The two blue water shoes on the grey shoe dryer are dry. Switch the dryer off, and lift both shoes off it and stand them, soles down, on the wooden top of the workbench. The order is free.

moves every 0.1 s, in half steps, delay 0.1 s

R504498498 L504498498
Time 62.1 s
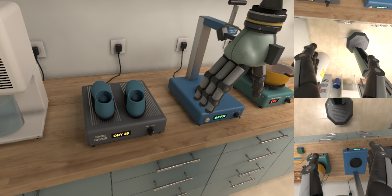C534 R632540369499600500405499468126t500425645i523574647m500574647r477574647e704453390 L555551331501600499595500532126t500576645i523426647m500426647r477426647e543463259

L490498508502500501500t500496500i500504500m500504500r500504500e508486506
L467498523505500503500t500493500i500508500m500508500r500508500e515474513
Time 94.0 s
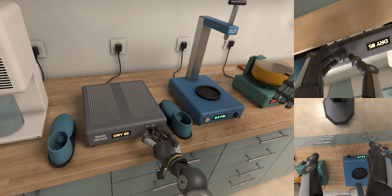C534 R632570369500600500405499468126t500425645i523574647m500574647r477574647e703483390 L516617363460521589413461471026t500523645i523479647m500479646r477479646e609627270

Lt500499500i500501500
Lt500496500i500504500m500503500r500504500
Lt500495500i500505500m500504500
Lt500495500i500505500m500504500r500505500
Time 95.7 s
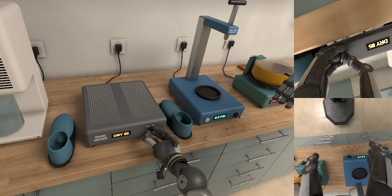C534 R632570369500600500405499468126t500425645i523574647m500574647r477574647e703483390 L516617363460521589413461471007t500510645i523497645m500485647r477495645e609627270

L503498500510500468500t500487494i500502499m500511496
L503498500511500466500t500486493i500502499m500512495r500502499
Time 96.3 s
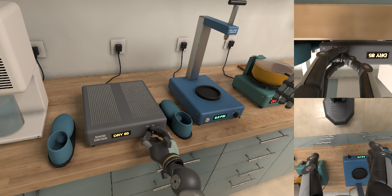C534 R632570369500600500405499468126t500425645i523574647m500574647r477574647e703483390 L516618363468523592405496468007t500509644i523500643m500484647r477499643e602627270

L504496498511500466500
L503496500511500466500
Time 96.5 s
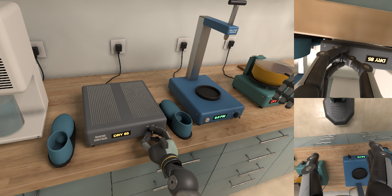C534 R632570369500600500405499468126t500425645i523574647m500574647r477574647e704483390 L516618363471522593406510469007t500509644i523501643m500484647r477500643e601627270

L503496500511498466500
L503496500511498466500
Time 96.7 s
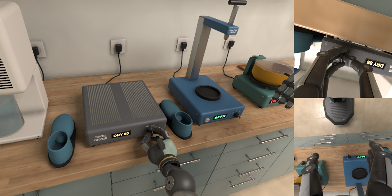C534 R632570369500600500405499468126t500425645i523574647m500574647r477574647e704483390 L516618363474522594408523469007t500509644i523501643m500484647r477500643e599626270

L503496500511500466500
L501496498513500468500
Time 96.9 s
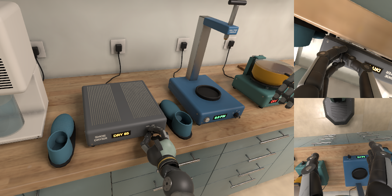C534 R632570369500600500405499468126t500425645i523574647m500574647r477574647e704483390 L516618363477522595412536470007t500509644i523501643m500484647r477500643e597626270

L501496498513500468500e488496489
L501496498511498466500t500488495m500512496
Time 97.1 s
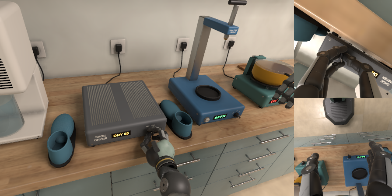C534 R632570369500600500405499468126t500425645i523574647m500574647r477574647e704483390 L516618363480520596417548472007t500509644i523501643m500484647r477500643e596626270

L501496498506498477500t500495498m500506498
L501496498504500491500t500501500m500499500
